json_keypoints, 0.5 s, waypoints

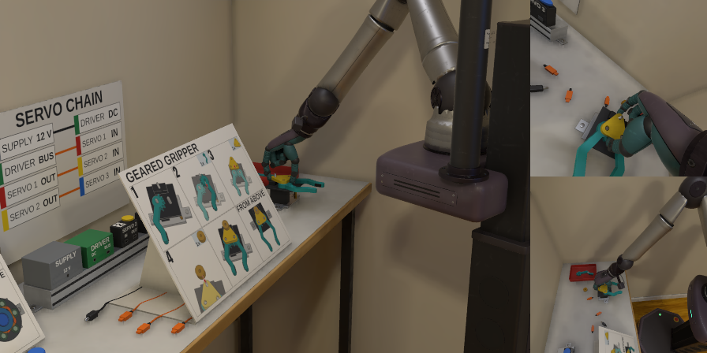R 572 28 70, -1 -1 -100, 92 39 -1, 32, tips 15 14 124, 15 78 125, 7 45 62, -11 43 56, -22 42 51. Base. Camera -795 1275 650, 72 -63 -30, -66 -75 -1
{"arm": {"points": [572.7, 29.4, 189.9, 547.5, 18.1, 70.2, 595.9, 38.5, 69.6], "thumb": [14.8, 14.0, 124.2], "index": [14.8, 78.3, 125.5], "middle": [6.7, 44.8, 62.5], "ring": [-10.5, 42.5, 55.7], "little": [-21.9, 41.8, 50.7]}, "base": [0.0, 0.0, 0.000]}

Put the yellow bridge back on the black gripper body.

{"arm": {"points": [588.9, 30.5, 212.1, 559.7, 17.6, 92.5, 615.9, 41.2, 91.8], "thumb": [14.8, 8.1, 124.3], "index": [15.0, 85.0, 125.6], "middle": [6.7, 43.5, 72.0], "ring": [-10.5, 40.5, 61.7], "little": [-22.0, 40.6, 54.9]}, "base": [0.0, 0.1, 0.000]}
